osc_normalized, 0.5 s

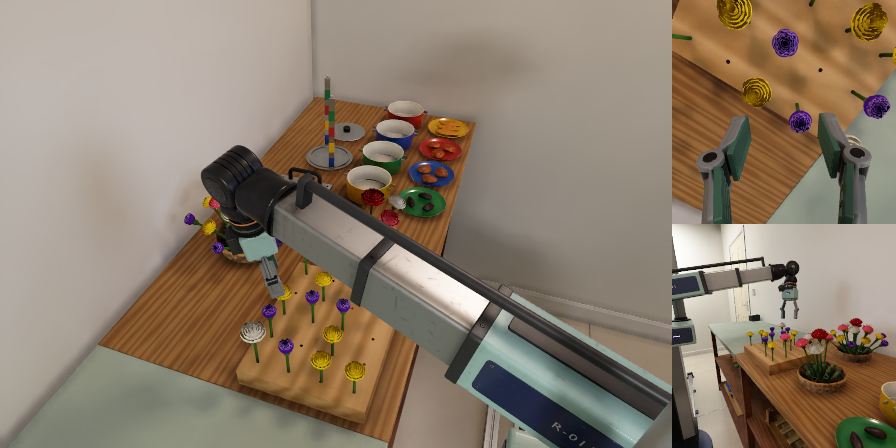R 287 639 143, 12 -15 -98, -82 -57 -1, 55. Camera -258 335 773, 73 25 -64, 33 -94 1

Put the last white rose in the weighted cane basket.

[-0.346, 0.015, -0.260, 0.013, 0.028, 0.124, -0.15]
